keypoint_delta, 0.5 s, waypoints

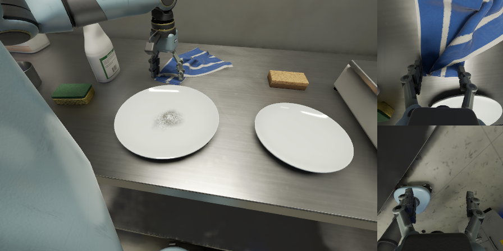R 573 401 -170, 0 100 0, 58 0 -81, 104. L -70 329 534, 0 100 -1, 95 0 -32, 78. Camera 1240, 0 73 68, 100 0 0

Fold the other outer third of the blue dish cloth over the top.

R500500500 L513443501500500501500499501
